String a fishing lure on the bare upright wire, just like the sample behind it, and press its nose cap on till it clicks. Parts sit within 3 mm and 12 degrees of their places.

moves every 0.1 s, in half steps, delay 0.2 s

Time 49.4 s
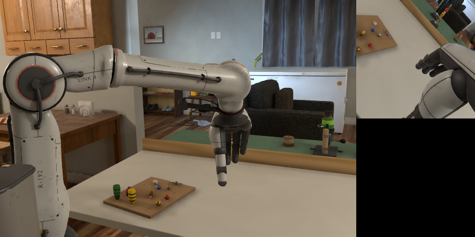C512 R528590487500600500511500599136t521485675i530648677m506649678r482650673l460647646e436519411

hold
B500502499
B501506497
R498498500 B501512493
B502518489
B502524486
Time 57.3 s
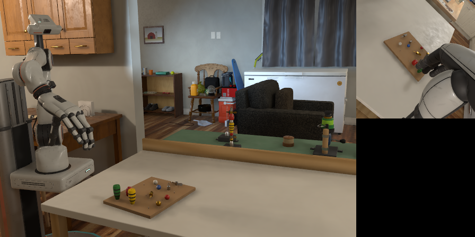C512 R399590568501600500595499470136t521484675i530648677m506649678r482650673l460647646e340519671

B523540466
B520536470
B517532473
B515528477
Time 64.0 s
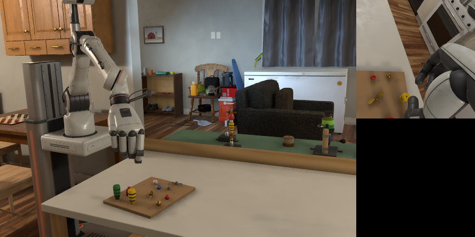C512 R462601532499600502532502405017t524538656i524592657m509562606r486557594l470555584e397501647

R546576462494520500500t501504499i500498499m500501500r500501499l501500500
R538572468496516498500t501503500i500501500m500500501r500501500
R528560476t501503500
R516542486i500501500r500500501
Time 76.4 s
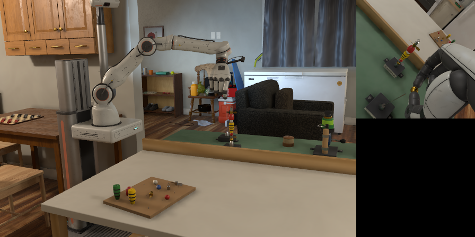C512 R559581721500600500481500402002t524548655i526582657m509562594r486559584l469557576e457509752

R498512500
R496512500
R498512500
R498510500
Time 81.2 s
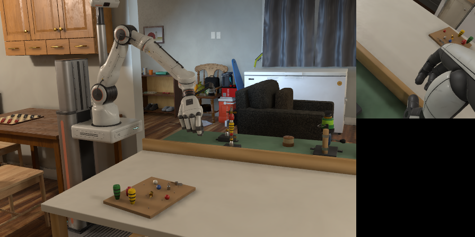C512 R522612657522598498486501401013t525542655i524591656m509561605r486557594l469556584e431492732

R464506392498500508500
R466508394498500508500
R466508394498498508500
R466508392498498508500
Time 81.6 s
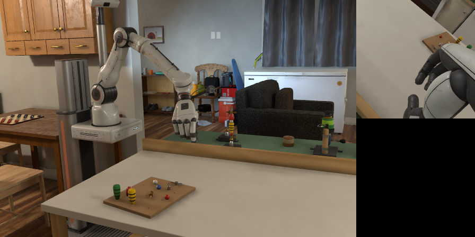C512 R514614634516599499488501401013t525542655i524591656m509561605r486557594l469556584e432496722

R468510394498498508500
R468512394498498508500
R468514394498498508500
R468516394498500506500
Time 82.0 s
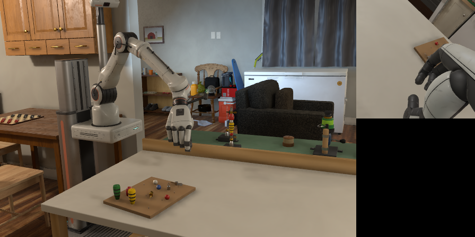C512 R507616613510599500489501401013t525542655i524591656m509561605r486557594l469556584e434502710

R470516396498500506500
R470518396498498506500
R470522396498498506500
R470526400496500504500
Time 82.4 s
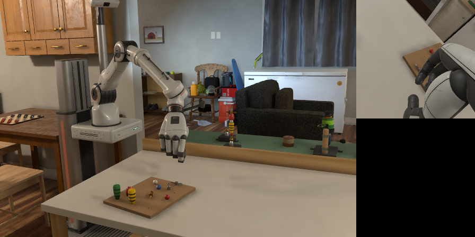C512 R500619591504600501491501400013t525542655i524591656m509561605r486557594l469556584e436513697

R472526408496500504500
R478522432
R486518456
R494508480
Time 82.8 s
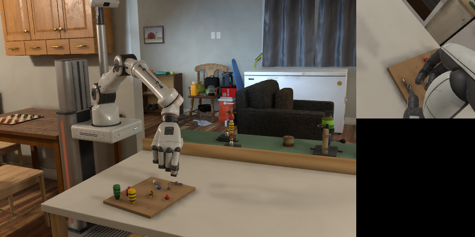C512 R492625567499600501492501400013t525542655i524591656m509562605r486557594l469556584e436529684

hold
hold
hold
hold
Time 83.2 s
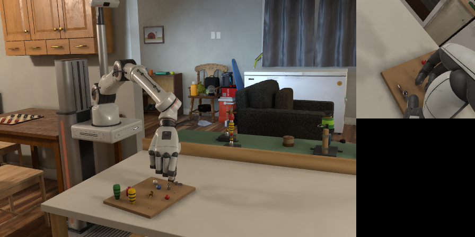C512 R490627563500600500492500400013t525542655i524591656m509562605r486557594l469556584e436535681

hold
R502498504
R504498506
hold
hold
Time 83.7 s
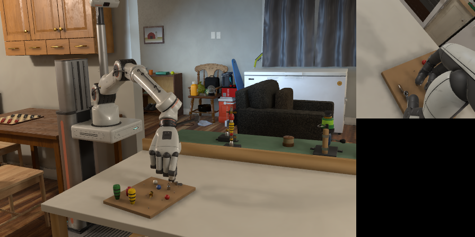C512 R491627563500600500492500400013t525542655i524591656m509562605r486557594l469556584e436534681

hold
R504508502t500503500i500497500
R508520504i500499500m500500499r500500499l501500500
R508524504t500502500i500499500m500500501r500499500
R504514502i500499500m500500501
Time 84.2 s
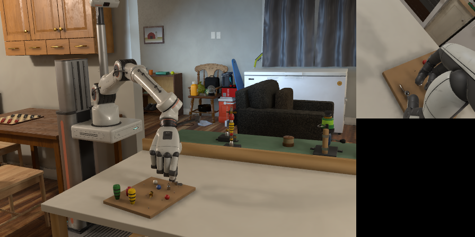C512 R491627563500600500492500400013t525542655i524591656m509561605r486557594l469556584e436535681

R500504502t500501499i500498499m500500497r500500497l500500498
Rt500499500i500499500m500501500r500501500l500499500
Rt500501499i500498499m500501498r500501498l500500499
Rt500500501i500499501m500500502r500500502l500500502
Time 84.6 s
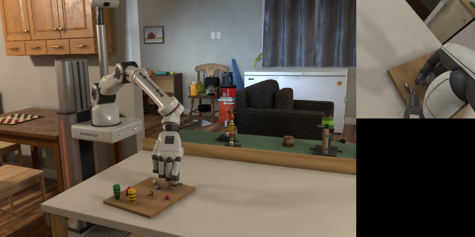C512 R493632563500600500492500400009t525545654i525590656m509561605r486557594l470556584e437537680

Rt500501500i500499500m500500501r499500500l501500500
Rt500502500i500498500m500500497r500500497l501500498
Rt499500500i500499500m500500501r500500501l500500501
R498496502l500500501
Rt500499500
hold
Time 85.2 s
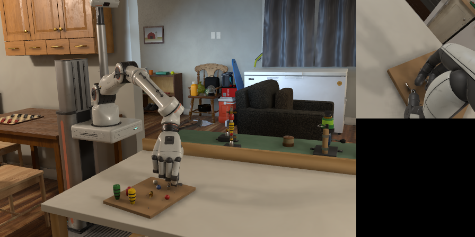C512 R493632563500600500492500400007t525546654i525587656m509562602r486557591l470556583e437537680

hold
Rt500505500i501495500
hold
R500498502i501495500
Rt500503500i500495500
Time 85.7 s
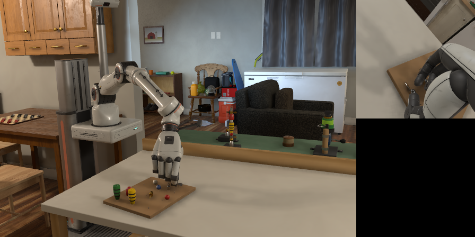C512 R493632563500600500492500400004t524548654i525586657m509561605r486557594l470556584e437537680

Ri500495500
Rt500503500i500495500
Rt500503500i501495500
R498498502t500504500i501495500
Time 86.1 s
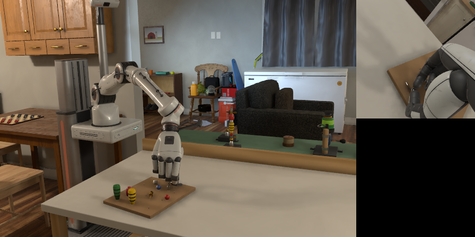C512 R493632563500600500492500400000t524551654i526580657m509561605r486557594l470556584e437537680

Rt500500499i500499499
Rt500502498i500498497m500500497r500500496l501500497
Ri500498498m500499495
Rt501504499i501497499r500500496l501501496
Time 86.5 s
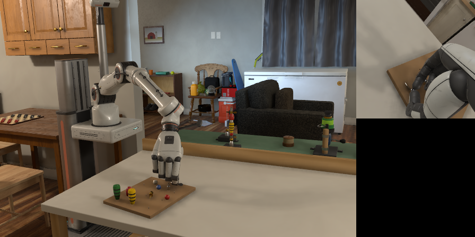C512 R493632563500600500492500400000t524552655i526577658m509561605r486557594l470556584e437537680

Rm500500495r500500496l501501496
Rm500500496r500500496
Ri500497499m500500496r500501496l500501497
Rm500501497l500501498
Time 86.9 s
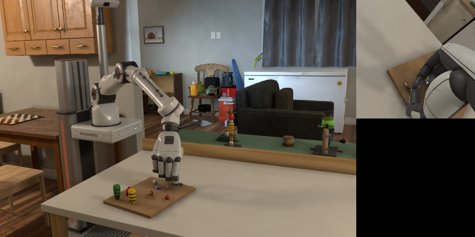C512 R493632563500600500492500400000t524552655i527577657m509561600r486557589l470556580e437537680

hold
Rm500502498r499502498l500500499
hold
R500496502
R500492502
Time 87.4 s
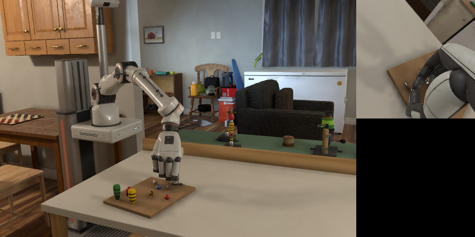C512 R493632563500600500492500400000t524552655i526577657m509562595r486558585l470558577e437537680

R498486502
R498480502
R498476502
R500480502
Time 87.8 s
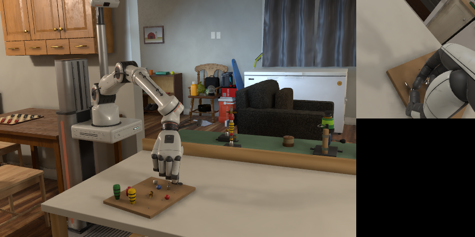C512 R493630563500600500492500400000t524552655i526577657m509563594r486559584l469557576e437537680

R500488502
hold
hold
R506484520
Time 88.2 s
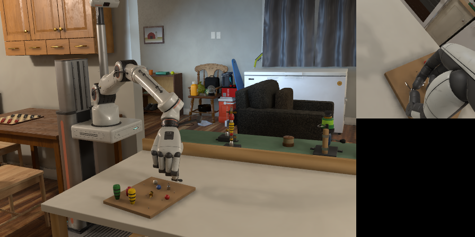C512 R493628563500600500492500400000t524552655i526577657m509563594r486559584l469557576e437535681

R514470540
R524454564
R530452582
R536450594
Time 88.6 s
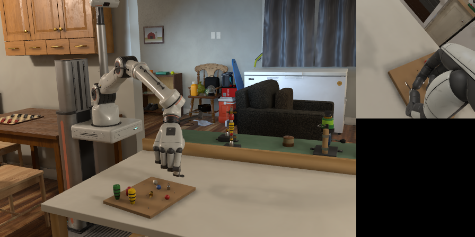C512 R495624568500600500492500400000t524552655i526577657m509563594r486559584l469557576e437531683

R536452598
R538454598
R538456598
R538458600
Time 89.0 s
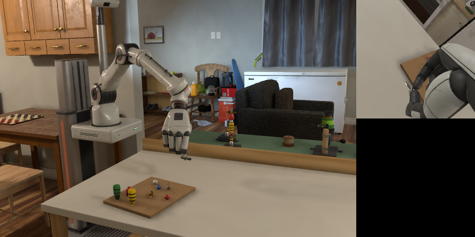C512 R502615585500600499492499400000t525552655i526577657m509563594r486559584l469557576e438516695

R538460600502498500500
R538462602
R538462602
R538464600
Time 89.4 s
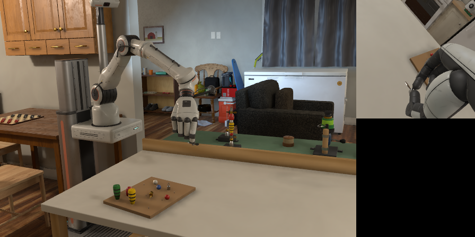C512 R511606606501600499492499400000t525552655i526577657m509563594r486559584l469557576e437506707

R538466600
R538466602
R540466602
R540468600
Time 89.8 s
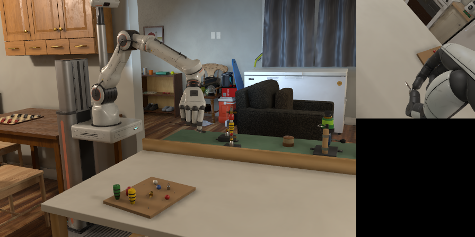C512 R519599628501600499492499400000t525552655i526577657m509563594r486559584l469557576e437500718

R540470602
R538470602
R540472604502498502500
R540472602
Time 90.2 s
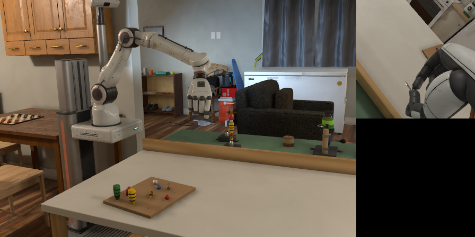C512 R529591652501600499492499400000t525552655i526577657m509563594r486559584l469557576e437497728

R540474602
R540474602
R540478604
R540480604
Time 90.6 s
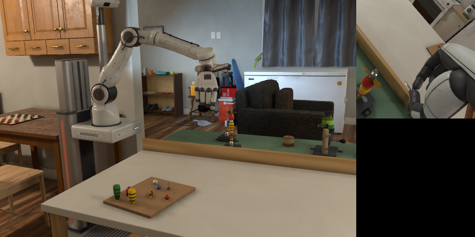C512 R538586674500600499493499400000t525552655i526577657m509563594r486559584l469557576e439496735

R540480604
R540482602
R540486604
R538490598
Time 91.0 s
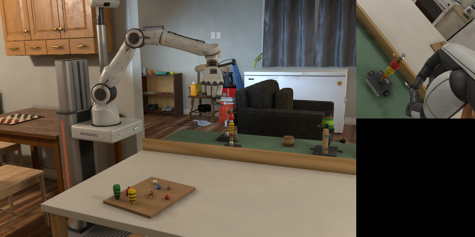C512 R547581696500600499493499400000t525552655i526577657m509563594r486559584l469557576e443497742

R534494592
R526498570
R516500546
R506500522
